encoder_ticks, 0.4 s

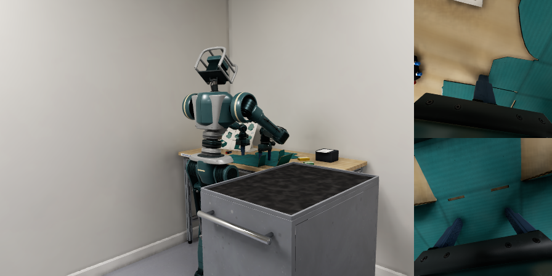R joints 49 20 -67 84 51 -91 146, 457 -74 15, 0 1 -100, -100 1 0, 96. L joints 75 26 -104 60 -92 66 -145, 558 206 12, 0 0 -100, -1 -100 0, 0. Torso joints 494. Base. Camera -1515 -1424 533, 71 69 -14, 70 -72 -3
2600,2272,1282,3006,2633,1014,3715,96,2904,2348,866,2731,1005,2797,400,0,494,0,0,2048

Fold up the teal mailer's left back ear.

2592,2270,1277,2987,2626,1034,3705,96,2905,2334,870,2710,1013,2805,391,0,493,0,0,2048
